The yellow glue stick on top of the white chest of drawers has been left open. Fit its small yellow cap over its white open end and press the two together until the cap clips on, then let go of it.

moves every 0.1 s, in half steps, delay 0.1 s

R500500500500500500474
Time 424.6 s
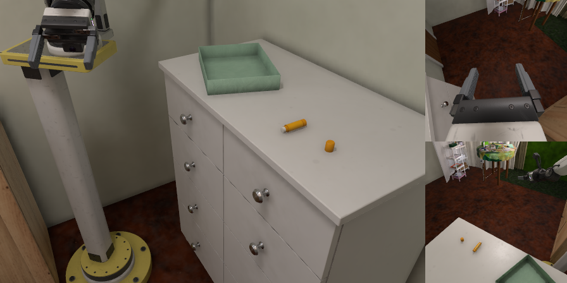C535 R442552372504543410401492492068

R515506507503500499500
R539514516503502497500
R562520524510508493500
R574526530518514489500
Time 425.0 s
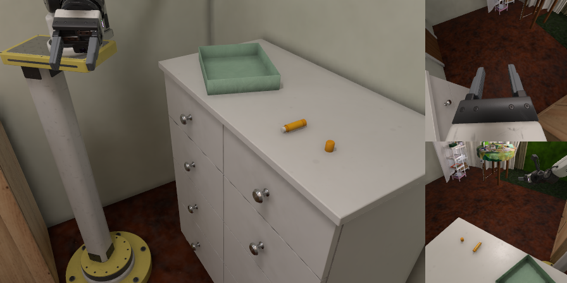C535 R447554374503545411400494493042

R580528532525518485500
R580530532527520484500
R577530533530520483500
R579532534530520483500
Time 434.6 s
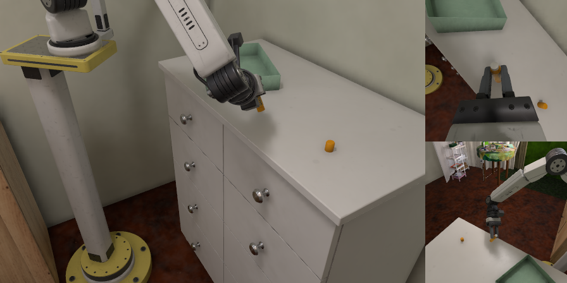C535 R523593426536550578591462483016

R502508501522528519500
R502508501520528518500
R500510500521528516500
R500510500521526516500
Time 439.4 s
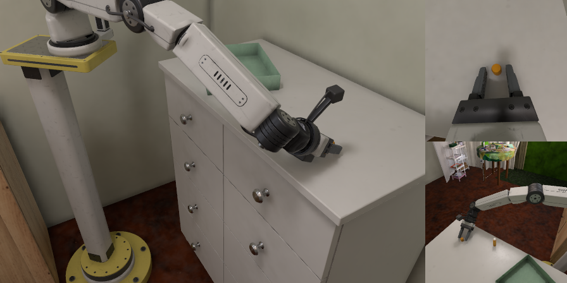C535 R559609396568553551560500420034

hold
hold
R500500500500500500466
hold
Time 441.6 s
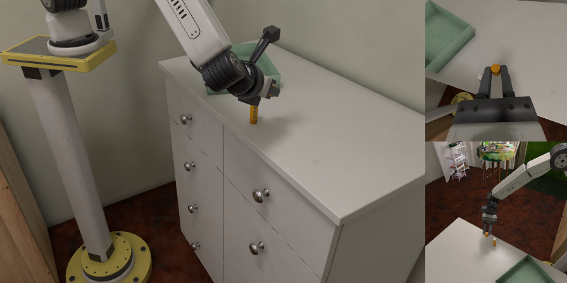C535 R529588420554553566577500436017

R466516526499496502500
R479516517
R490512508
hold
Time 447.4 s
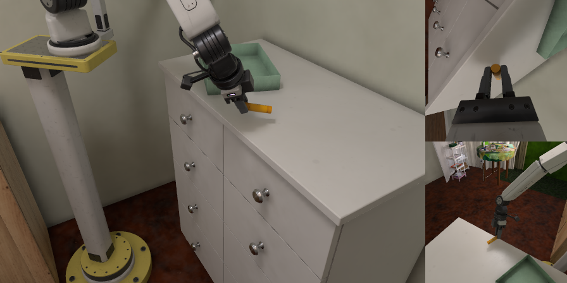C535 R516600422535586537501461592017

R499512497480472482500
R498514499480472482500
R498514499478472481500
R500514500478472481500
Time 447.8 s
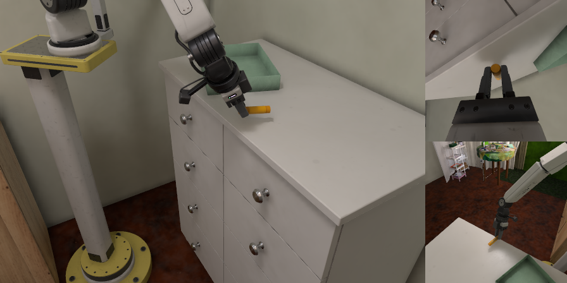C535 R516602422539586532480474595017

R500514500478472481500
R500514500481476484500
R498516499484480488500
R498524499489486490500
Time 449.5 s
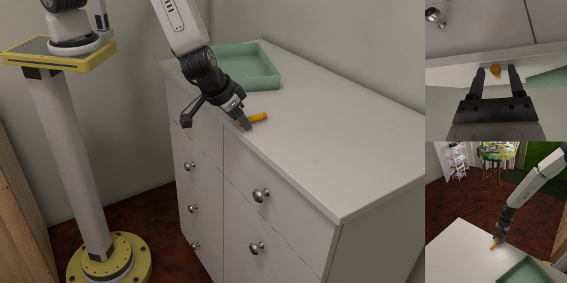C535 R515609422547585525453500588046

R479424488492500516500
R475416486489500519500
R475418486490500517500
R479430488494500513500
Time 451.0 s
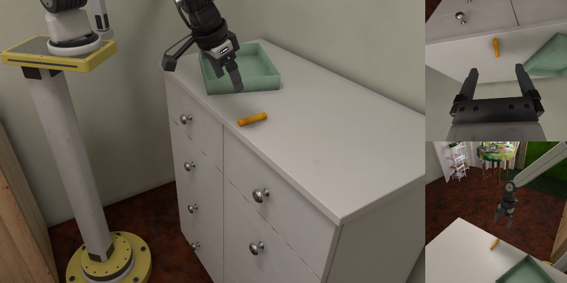C535 R508582418532593517453500588068

done
